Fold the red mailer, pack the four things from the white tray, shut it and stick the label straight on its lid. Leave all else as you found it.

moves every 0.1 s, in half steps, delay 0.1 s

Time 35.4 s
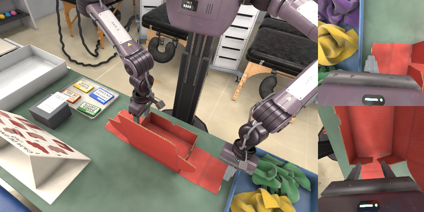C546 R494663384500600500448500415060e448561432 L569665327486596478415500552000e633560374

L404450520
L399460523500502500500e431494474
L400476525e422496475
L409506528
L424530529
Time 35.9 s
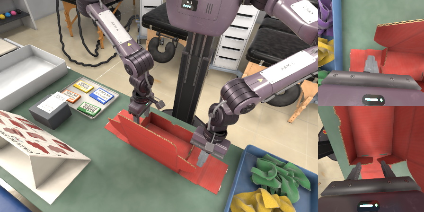C546 R494663384500600500448500415060e448561432 L542655333486596478415500553000e615560368

L456532520
L486522510
L505514510
L510512514
L511514518
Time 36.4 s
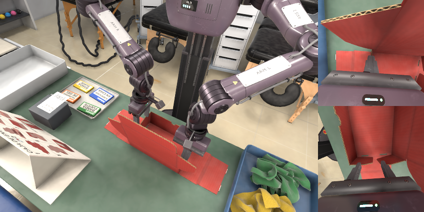C546 R494663384501600500448501415059e448561432 L535661337486596477415500553000e611563368

L512518521
hold
L505512506
hold
hold
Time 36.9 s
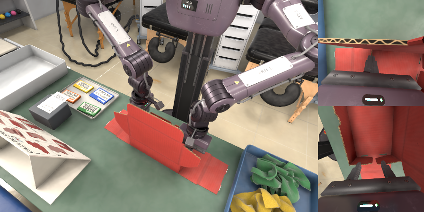C546 R494663384501600501448501415060e448561431 L536662340486596478415500553000e613564368

R498514506494500505500 L505510506
R499512504492500506507 L506512508
R498510506494498506500 L506512506
R498510506494500505512 L505512506
R497510503495500503500
